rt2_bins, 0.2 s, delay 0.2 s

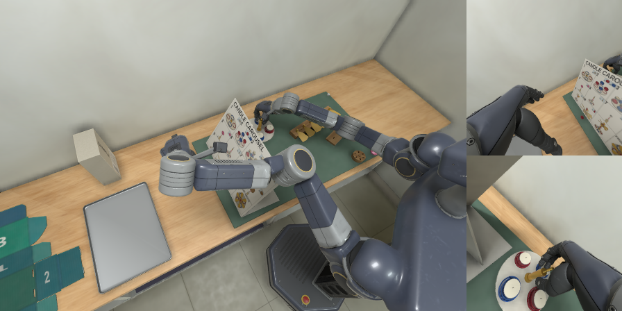R 664 -185 95, 0 0 -100, 98 -19 0, 21, tips 14 29 125, 23 65 126, 6 65 125, -10 40 62, -21 39 56. L 602 291 388, 2 -23 -97, -93 35 -10, 96, tips 15 12 123, 21 -106 124, 4 -106 125, -13 -107 122, -28 -104 102. Base. Camera 297 474 981, 32 -40 -86, -74 -67 4

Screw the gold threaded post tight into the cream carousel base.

0 127 128 127 127 129 202 198 128 128 128 128 128 128 128 128 128 128 128 129 128 128 129 128 128 128 128 128 128 0 128 128 128 128 128 128 128 128 128 128 128 128 128 128 128 128 128 128
